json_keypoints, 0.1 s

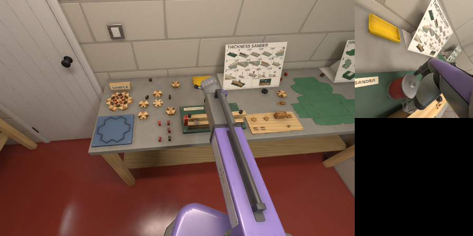R 729 198 107, -6 -14 -99, 94 -35 -1, 42, tips 15 6 122, 15 89 122, 6 36 84, -9 31 76, -18 32 68. Base. Camera 27 197 828, 57 20 -80, 33 -94 0
{"arm": {"points": [736.4, 214.8, 225.2, 700.0, 209.4, 106.9, 757.8, 187.6, 106.3], "thumb": [14.8, 5.5, 121.8], "index": [15.5, 89.0, 122.3], "middle": [6.1, 35.6, 84.4], "ring": [-8.5, 31.0, 76.3], "little": [-17.6, 31.7, 67.7]}, "base": [0.0, 0.0, 0.000]}

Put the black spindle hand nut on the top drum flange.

{"arm": {"points": [736.2, 214.8, 225.5, 699.7, 209.4, 107.1, 757.7, 187.6, 106.5], "thumb": [14.8, 5.6, 122.0], "index": [15.5, 89.0, 122.1], "middle": [6.1, 36.3, 86.5], "ring": [-8.5, 31.2, 77.6], "little": [-17.7, 32.0, 70.7]}, "base": [-0.1, -0.2, 0.000]}
